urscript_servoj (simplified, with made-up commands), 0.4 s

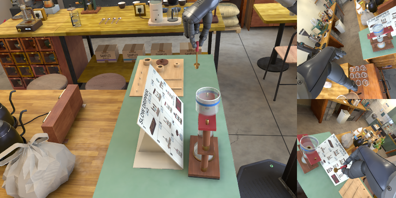R joints -66 88 61 89 -71 -86 -24, 535 -16 1276, 0 -1 -100, 99 11 0, 0, tips 15 36 125, 16 56 126, 6 44 66, -10 41 59, -21 40 54. L joints 92 94 -42 110 98 -98 22, 362 369 1348, 0 0 -100, -100 0 0, 96, tips 15 12 123, 21 -106 124, 4 -106 125, -13 -107 122, -28 -104 102. Torso joints 737. Base. Camera 827 661 1613, -14 -79 -60, -97 24 -8
right: servoj([-1.1513, 1.5325, 1.0563, 1.5558, -1.2311, -1.4963, -0.4265])
right: rq_move(255)
right: set_thumb([0.015, 0.036, 0.125])
right: set_index([0.016, 0.056, 0.126])
right: set_middle([0.006, 0.044, 0.066])
right: set_ring([-0.010, 0.041, 0.059])
right: set_little([-0.021, 0.040, 0.054])
left: servoj([1.6077, 1.6371, -0.7404, 1.9196, 1.7064, -1.7169, 0.3772])
left: rq_move(0)
left: set_thumb([0.015, 0.012, 0.123])
left: set_index([0.021, -0.106, 0.124])
left: set_middle([0.004, -0.106, 0.125])
left: set_ring([-0.013, -0.107, 0.122])
left: set_little([-0.028, -0.104, 0.102])
set_torso([0.737])
set_base([0.000, 0.000, 0.0000])

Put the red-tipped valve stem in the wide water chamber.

right: servoj([-1.1608, 1.6000, 1.0107, 1.2244, -1.2806, -1.4662, -0.1562])
right: rq_move(254)
right: set_thumb([0.016, 0.043, 0.123])
right: set_index([0.017, 0.048, 0.123])
left: servoj([1.6064, 1.6418, -0.7368, 1.9159, 1.7098, -1.7192, 0.3780])
set_torso([0.735])
set_base([0.000, 0.000, -0.0001])
